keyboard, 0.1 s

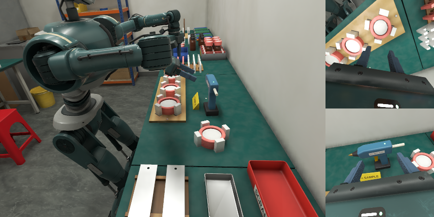R 104 320 780, 87 49 -8, -6 -7 -100, 88. L 49 327 1106, 2 100 -1, 77 0 63, 46. Base. Camera 513, -4 52 85, 100 8 0

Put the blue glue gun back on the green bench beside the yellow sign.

esc
